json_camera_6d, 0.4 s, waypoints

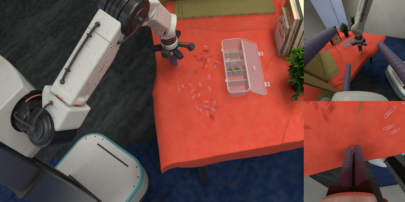R 101 -174 1324, 21 47 86, 52 69 -50, 9. L -179 -494 1202, 76 57 -31, -65 71 -27, 116. Camera 1117, -18 -48 -86
{"right": {"position": [0.101, -0.174, 1.324], "rotation": [0.826, -0.555, 0.099, 0.522, 0.688, -0.504], "gripper": 0.009}, "left": {"position": [-0.179, -0.494, 1.202], "rotation": [-0.062, -0.404, -0.913, -0.648, 0.712, -0.271], "gripper": 0.116}}

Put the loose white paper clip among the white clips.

{"right": {"position": [0.151, -0.212, 1.267], "rotation": [0.780, -0.534, -0.325, 0.438, 0.838, -0.326], "gripper": 0.006}, "left": {"position": [-0.179, -0.494, 1.202], "rotation": [-0.062, -0.403, -0.913, -0.648, 0.712, -0.271], "gripper": 0.116}}
